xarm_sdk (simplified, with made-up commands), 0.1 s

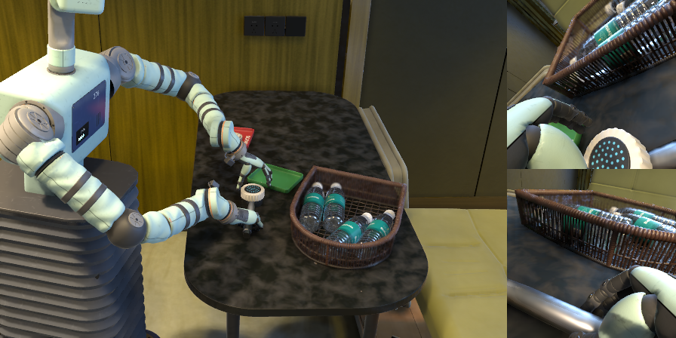R 488 144 17, -9 57 -82, 99 16 0, 19, tips 12 24 104, 17 56 105, 4 56 105. L 469 292 65, 1 -1 -100, -86 -51 0, 81, tips 13 8 104, 18 -87 104, 3 -89 105. Base. Camera 837 -1365 1041, -19 86 -48, 97 23 3
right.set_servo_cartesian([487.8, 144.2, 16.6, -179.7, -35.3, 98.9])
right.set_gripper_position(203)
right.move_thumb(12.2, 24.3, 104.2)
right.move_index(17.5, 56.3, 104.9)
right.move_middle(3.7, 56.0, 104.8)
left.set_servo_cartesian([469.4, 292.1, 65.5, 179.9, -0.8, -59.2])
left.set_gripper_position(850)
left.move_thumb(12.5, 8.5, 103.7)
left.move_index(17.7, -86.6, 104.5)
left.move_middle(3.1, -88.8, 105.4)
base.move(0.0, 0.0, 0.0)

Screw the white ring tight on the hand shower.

right.set_servo_cartesian([487.5, 144.7, 14.2, -179.5, -35.3, 98.8])
right.set_gripper_position(47)
right.move_thumb(13.5, 44.4, 97.2)
right.move_index(16.8, 44.1, 101.4)
right.move_middle(3.7, 50.2, 103.5)
left.set_servo_cartesian([469.3, 292.7, 46.7, 180.0, -0.4, -51.7])
left.set_gripper_position(739)
left.move_thumb(12.4, 1.3, 104.3)
left.move_index(17.7, -78.6, 105.5)
left.move_middle(3.1, -84.5, 105.4)
